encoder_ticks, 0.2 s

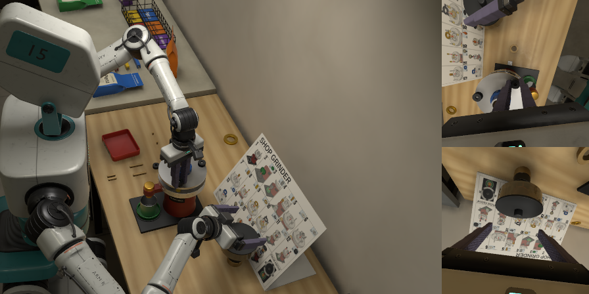R joints 60 55 -70 115 -147 46 -130, 603 -155 174, 78 34 -53, -40 92 1, 128. L joints 120 13 -113 97 -61 73 12, 417 18 207, 0 0 -100, -88 -47 0, 23. Torso joints 312. Base. Camera 171 -1042 1434, 23 68 -70, 97 -21 12
2732,2670,1249,3353,371,2576,564,128,3414,2193,764,3148,1351,2879,2183,23,312,0,0,2048

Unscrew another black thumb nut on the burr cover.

2732,2670,1249,3354,373,2576,564,128,3452,2177,721,3148,1393,2845,2486,0,311,0,0,2048
